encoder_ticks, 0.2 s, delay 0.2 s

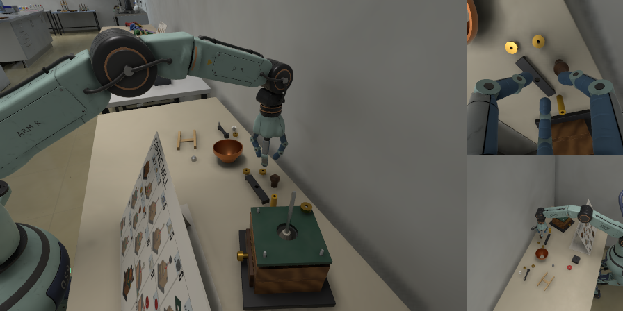R joints -6 48 50 -2 72 73, 636 69 870, 0 -1 -100, 39 -92 0, 42, tips 0 -28 147, 25 15 147, -25 14 146. Torso joints 186. Base. Camera 316 -458 1303, 30 76 -57, 93 -37 -1
1977,2590,2619,2031,2863,2882,42,0,-28,147,25,15,147,-25,14,146,186,0,0,2048

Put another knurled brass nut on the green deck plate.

1939,2690,2523,2028,2856,2916,42,0,-28,147,25,15,147,-25,14,146,186,0,0,2048
